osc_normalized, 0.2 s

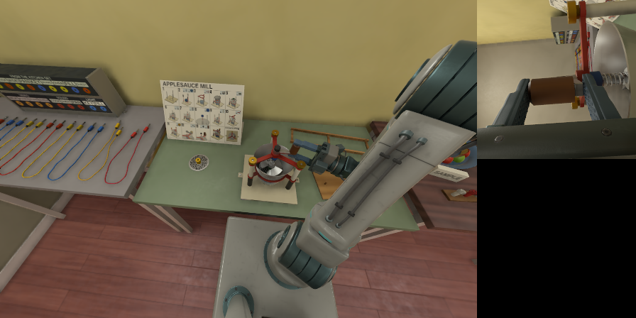R 374 5 219, 35 94 2, 1 2 -100, 56. Base. Camera -4 159 651, 58 7 -81, 12 -99 0

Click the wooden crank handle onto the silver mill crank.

[0.001, 0.001, -0.002, 0.000, 0.000, 0.000, -0.53, 0.000, 0.000, 0.000]
